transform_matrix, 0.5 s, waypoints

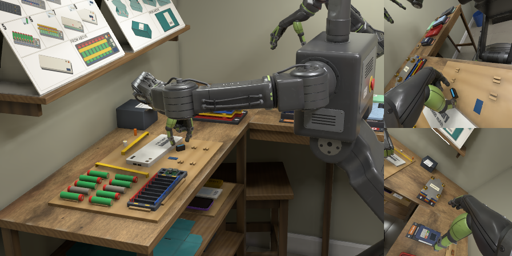R 268 -381 266, 0 0 -100, 100 0 0, 96, tips 15 -12 123, 21 106 124, 4 106 125, -13 107 122, -28 104 102. L 486 63 47, 0 0 -100, 54 84 0, 22, tips 15 -21 125, 16 -73 126, 7 -44 74, -10 -40 66, -22 -39 60. Base. Camera -307 1585 721, 41 -84 -35, -90 -43 -3
right matrix: 0.000 1.000 -0.002 0.268 1.000 0.000 0.001 -0.381 0.001 -0.002 -1.000 0.266; gripper: 0.096; thumb: 0.015 -0.012 0.123; index: 0.021 0.106 0.124; middle: 0.004 0.106 0.125; ring: -0.013 0.107 0.122; little: -0.028 0.104 0.102
left matrix: -0.839 0.544 -0.005 0.486 0.544 0.839 0.001 0.063 0.004 -0.002 -1.000 0.047; gripper: 0.022; thumb: 0.015 -0.021 0.125; index: 0.016 -0.073 0.126; middle: 0.007 -0.044 0.074; ring: -0.010 -0.040 0.066; little: -0.022 -0.039 0.060
base: 0.000 0.000 0.000

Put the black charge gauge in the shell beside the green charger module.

left matrix: -0.838 0.546 -0.005 0.484 0.546 0.838 0.000 0.062 0.004 -0.002 -1.000 0.034; index: 0.016 -0.072 0.126; ring: -0.010 -0.040 0.065; little: -0.021 -0.039 0.059
